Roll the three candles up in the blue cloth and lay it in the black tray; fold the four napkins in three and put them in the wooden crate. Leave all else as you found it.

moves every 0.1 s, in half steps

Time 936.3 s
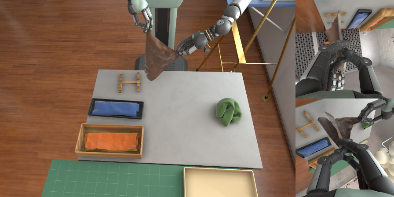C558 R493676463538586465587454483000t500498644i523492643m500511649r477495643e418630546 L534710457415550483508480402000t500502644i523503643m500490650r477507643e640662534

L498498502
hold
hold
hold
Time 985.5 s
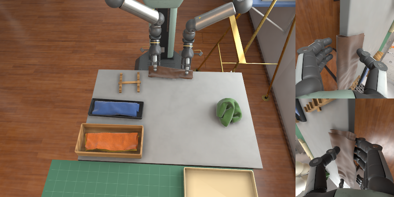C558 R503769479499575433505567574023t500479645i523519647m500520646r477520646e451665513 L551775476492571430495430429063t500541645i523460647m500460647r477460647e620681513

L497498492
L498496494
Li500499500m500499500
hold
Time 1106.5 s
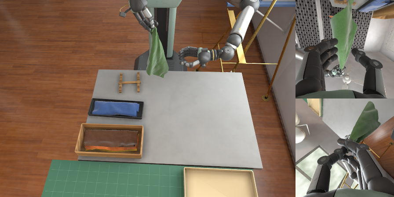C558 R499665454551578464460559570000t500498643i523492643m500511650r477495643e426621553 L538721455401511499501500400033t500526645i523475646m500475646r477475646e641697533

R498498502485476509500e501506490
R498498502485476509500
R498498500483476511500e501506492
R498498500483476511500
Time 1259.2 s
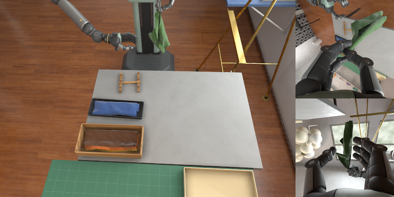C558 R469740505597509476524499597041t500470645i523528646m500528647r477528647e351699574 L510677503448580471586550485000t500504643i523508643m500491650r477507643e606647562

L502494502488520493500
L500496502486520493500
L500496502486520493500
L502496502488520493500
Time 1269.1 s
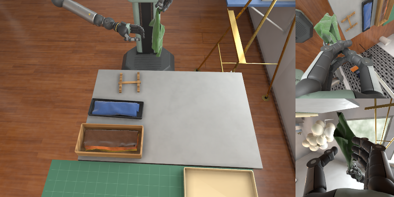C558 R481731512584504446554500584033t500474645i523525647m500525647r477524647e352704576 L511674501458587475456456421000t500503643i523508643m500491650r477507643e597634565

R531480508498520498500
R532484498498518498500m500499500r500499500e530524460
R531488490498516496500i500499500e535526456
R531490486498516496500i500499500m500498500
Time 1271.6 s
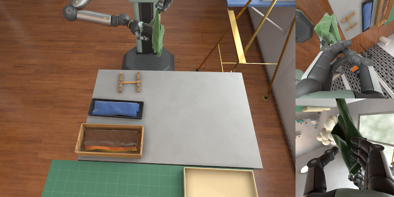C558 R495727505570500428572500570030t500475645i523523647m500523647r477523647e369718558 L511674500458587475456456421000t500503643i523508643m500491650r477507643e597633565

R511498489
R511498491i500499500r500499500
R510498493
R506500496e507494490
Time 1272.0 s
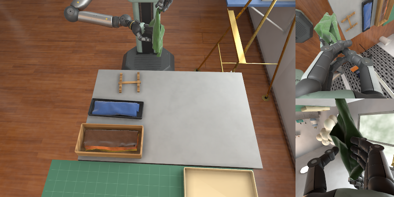C558 R498726502570500428572500570029t500476645i523522647m500522647r477522647e372718555 L511674500458587475456456421000t500503643i523508643m500491650r477507643e597633565

R502500500
hold
hold
R500498502
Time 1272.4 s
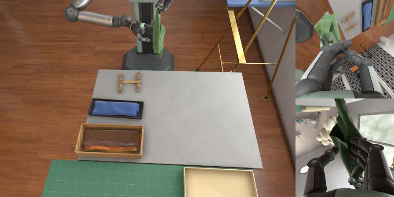C558 R498727502570500428572500570029t500476645i523522647m500522647r477522647e372717555 L511674501458587475456456421000t500503643i523508643m500491650r477507643e597634565

hold
hold
hold
hold
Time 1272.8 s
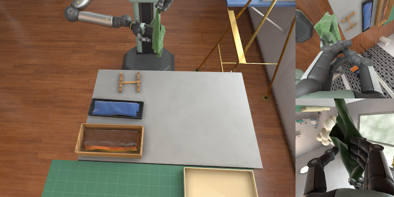C558 R498727502570500428572500570029t500476645i523522647m500522647r477522647e372717554 L511674500458587475456456421000t500503643i523508643m500491650r477507643e597634565

hold
hold
Rt500502500i500497500m500496500r500496500
Rt500504500i500495500m500494500r500494500
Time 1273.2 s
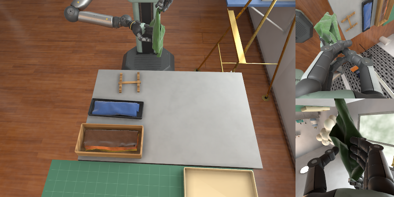C558 R498727502570500428572500570026t500477645i523521647m500521647r477520647e372717554 L511674501458587475456456421000t500503643i523508643m500491650r477507643e597634565

R500498502i500495500m500494500
Rt500504501i500495500m500494500r500494500
Rt500504501i500495500m500494500r500494500
Rt500504500i500495500m500494500r500494500
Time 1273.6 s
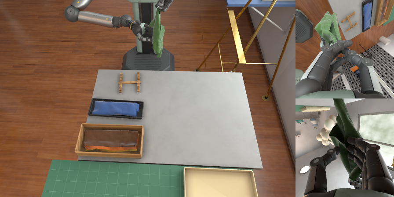C558 R498726502570500428572500570016t500481645i523515647m500514647r477514647e372717554 L511674500458587475456456421000t500503643i523508643m500491650r477507643e597634565

Rt500506500i500495500m500494500r500494500
Rt500506500i500495500m500494500r500494500
Rt500505500i500495500m500494500r500494500
Rt500506500i500495500m500494500r500494500
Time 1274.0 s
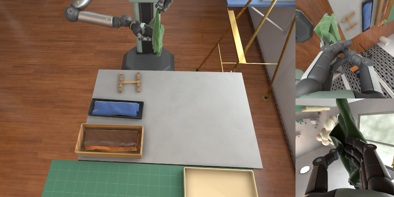C558 R498726502570500428572500570002t500487645i523509647m500507647r477506647e372717554 L511674500458587475456456421000t500503643i523508643m500491650r477507643e597634565

Rt500506500i500495500m500493500r500494500
Rt500506500i500495500m500494499r500494499
Rt500507499i500494499
Rt500503499i500497500m500495498r500499500
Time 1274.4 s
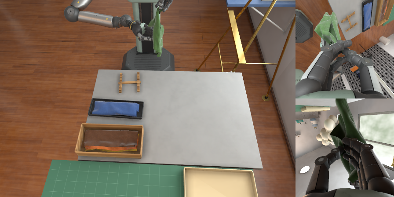C558 R498726502570500428572500570000t500489646i523504647m500506649r477501647e372717554 L511674500458587475456456421000t500503643i523508643m500491650r477507643e597634565

Rt500509496i500497499m500491497r500496499
Rt500515493i500495498m500488495r500494497
Rt500520490i500493496m500485494r500491496
Rr500494497
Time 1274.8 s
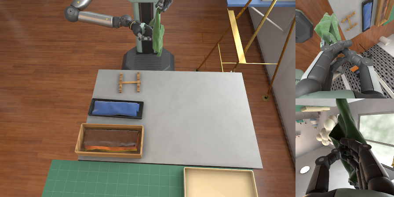C558 R498726502570500428572500570000t500492645i523497644m500508650r477494644e372717554 L511674500458587475456456421000t500503643i523508643m500491650r477507643e597634565

hold
Rm500483492
R502498502t500509495
hold
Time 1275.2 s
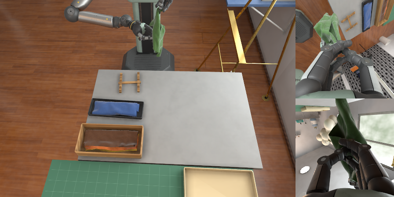C558 R499726502570500428572500570000t500500641i523496643m500509650r477492643e372717554 L511674501458587475456456421000t500503643i523508643m500491650r477507643e597634565

hold
R500500502
hold
hold
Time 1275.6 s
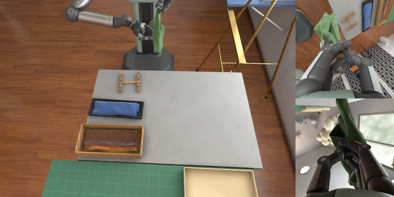C558 R499727502570500428572500570000t500500641i523496643m500509650r477492643e372717554 L511674501458587475456456421000t500503643i523508643m500491650r477507643e597634565

R500498502
hold
hold
hold
hold
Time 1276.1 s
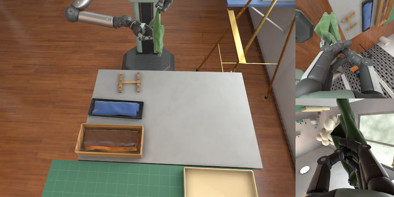C558 R499727502570500428572500570000t500500641i523496643m500509650r477492643e373717554 L511674501458587475456456421000t500503643i523508643m500491650r477507643e597634565

hold
hold
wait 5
Rt500506496i500501500m500484492r500501500
Rt500499500i500506502m500492495r500508502
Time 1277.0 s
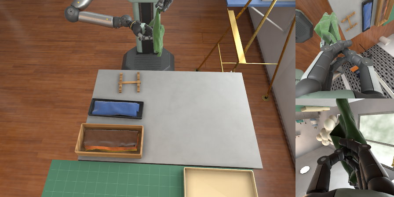C558 R499727502570500428572500570000t500500641i523496643m500509650r477493643e373717554 L511674500458587475456456421000t500503643i523508643m500491650r477507643e597634565

R498500504t500490503i500513504m500499496r500516504
Rt500487504i500514504m500502497r500517504
Rm500502497r500513502
R500498502
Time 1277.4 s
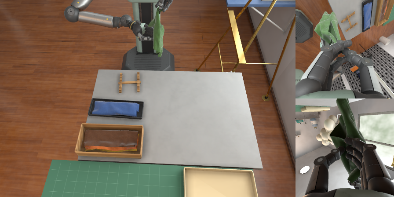C558 R499727502570500428572500570002t500491644i523509647m500510647r477509647e372717554 L511674501458587475456456421000t500503643i523508643m500491650r477507643e597634565

Rr500503500
hold
Rt500497500i500503500m500502500r500502500
Rt500496500i500504500m500503500r500503500
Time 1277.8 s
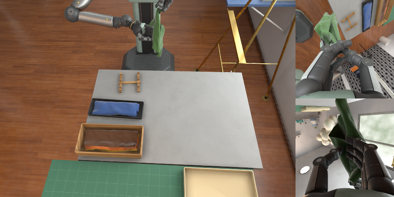C558 R499727502570500428572500570008t500487645i523512647m500512646r477512647e372717554 L511674500458587475456456421000t500503643i523508643m500491650r477507643e597634565

Rt500497500
R500500502
Rt500497500i500502500m500502500r500502500
R498500504t500497500i500503500m500503500r500503500
hold
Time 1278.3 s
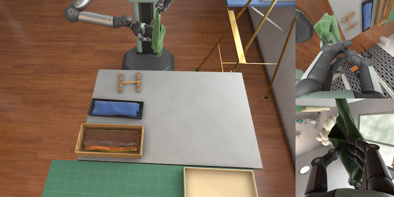C558 R499727502570500428572500570015t500483645i523515647m500515646r477515647e372718554 L511674500458587475456456421000t500503643i523508643m500491650r477507643e597634565

hold
Rt500497500i500502500m500502500r500502500
Rt500497500i500503500m500503500r500503500
R498500502t500497500
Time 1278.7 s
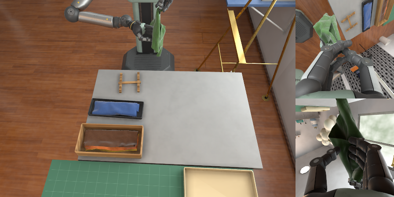C558 R499727502570500428572500570020t500481645i523518647m500518646r477518647e372718555 L511674501458587475456456421000t500503643i523508643m500491650r477507643e597634565

hold
Rt500498500i500502500m500502500r500502500
Rt500497500i500502500m500502500r500503500
Rm500502500
hold
Rt500498500i500502500m500502500r500502500
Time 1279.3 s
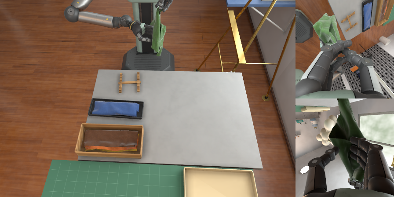C558 R498727502570500428572500570027t500477645i523521647m500521646r477522647e372718555 L511674500458587475456456421000t500503643i523508643m500491650r477507643e597634565

R500500504r500501500
hold
hold
hold
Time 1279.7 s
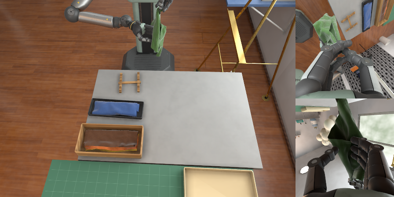C558 R498727503570500428572500570030t500475645i523523647m500523647r477523647e372718555 L511674501458587475456456421000t500503643i523508643m500491650r477507643e597634565

hold
hold
R496498500 L498498498
R492500498498502500500 L498498492
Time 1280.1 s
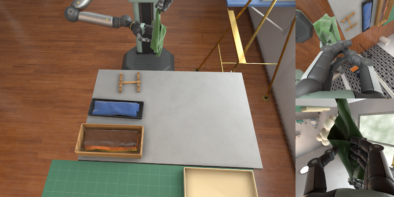C558 R498727502570500428572500570030t500475645i523523647m500523647r477523647e372718555 L511674500458587475456456421000t500503643i523508643m500491650r477507643e597634565

R490502499 L495498484
R488502497498504498500 L493498478
R484502495498504498500 L490500475498500500500
R482502495498504498500 L490500473
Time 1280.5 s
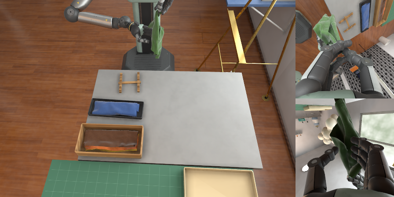C558 R495728501568498426574501568030t500475645i523523647m500523647r477523647e371719556 L509674494458587475456456422000t500503643i523508643m500491650r477507643e594633562

R482502495498506498500 L490498473e475490487
R484504497498506500500 L490496473
R482504495498506500500 L490496473
R482502495498504498500 L490498473
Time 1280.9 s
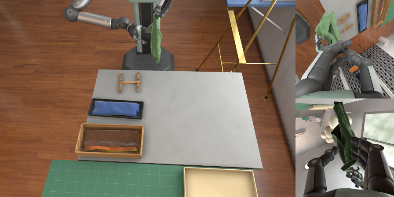C558 R491729500565497424576501565030t500475645i523523647m500523647r477523647e370720558 L507674488457587475456456422000t500503643i523508643m500491650r477507643e589631560

R484502493498504498500 L490500471
R485502491498506498500 L492500470
R485502487498508498500 L492498472
R487504485498508498500 L492496472
